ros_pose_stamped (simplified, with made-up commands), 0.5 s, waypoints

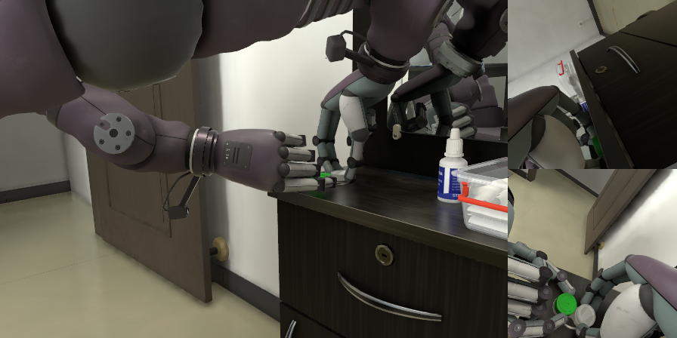R 701 -427 640, -3 3 -100, 57 82 1, 21, tips 14 25 139, 24 61 140, 7 61 141, -9 36 58, -22 35 52. L 669 -405 636, 89 -41 -21, 41 91 -1, 11, tips 16 -24 139, 16 -61 140, 7 -37 66, -9 -36 57, -23 -36 52. Camera 92 -680 789, 81 54 -21, 55 -84 -4
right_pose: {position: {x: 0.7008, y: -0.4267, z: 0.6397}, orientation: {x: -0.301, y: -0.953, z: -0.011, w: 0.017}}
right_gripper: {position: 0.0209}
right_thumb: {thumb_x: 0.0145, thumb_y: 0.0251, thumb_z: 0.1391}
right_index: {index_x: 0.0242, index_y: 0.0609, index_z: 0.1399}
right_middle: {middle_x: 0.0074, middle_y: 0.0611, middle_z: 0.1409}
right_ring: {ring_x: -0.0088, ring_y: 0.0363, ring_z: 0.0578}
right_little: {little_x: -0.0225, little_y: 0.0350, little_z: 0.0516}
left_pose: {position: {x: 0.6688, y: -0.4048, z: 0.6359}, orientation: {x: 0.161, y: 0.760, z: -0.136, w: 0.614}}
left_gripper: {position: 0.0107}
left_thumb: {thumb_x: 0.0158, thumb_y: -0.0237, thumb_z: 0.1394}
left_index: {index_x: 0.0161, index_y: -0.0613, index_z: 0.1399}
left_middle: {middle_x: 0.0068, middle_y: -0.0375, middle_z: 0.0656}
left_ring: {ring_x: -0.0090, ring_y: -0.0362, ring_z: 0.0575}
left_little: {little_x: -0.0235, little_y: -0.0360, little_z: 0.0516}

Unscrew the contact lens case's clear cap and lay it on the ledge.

right_pose: {position: {x: 0.6996, y: -0.4292, z: 0.6395}, orientation: {x: -0.327, y: -0.945, z: -0.013, w: 0.018}}
right_gripper: {position: 0.0066}
right_thumb: {thumb_x: 0.0219, thumb_y: 0.0573, thumb_z: 0.1270}
right_index: {index_x: 0.0210, index_y: 0.0446, index_z: 0.1340}
right_middle: {middle_x: 0.0059, middle_y: 0.0421, middle_z: 0.1319}
right_ring: {ring_x: -0.0088, ring_y: 0.0364, ring_z: 0.0577}
right_little: {little_x: -0.0225, little_y: 0.0345, little_z: 0.0524}
left_pose: {position: {x: 0.6713, y: -0.4034, z: 0.6360}, orientation: {x: 0.146, y: 0.764, z: -0.123, w: 0.617}}
left_gripper: {position: 0.0000}
left_thumb: {thumb_x: 0.0189, thumb_y: -0.0614, thumb_z: 0.1243}
left_index: {index_x: 0.0203, index_y: -0.0225, index_z: 0.1195}
left_middle: {middle_x: 0.0068, middle_y: -0.0376, middle_z: 0.0656}
left_ring: {ring_x: -0.0089, ring_y: -0.0358, ring_z: 0.0577}
left_little: {little_x: -0.0235, little_y: -0.0360, little_z: 0.0515}
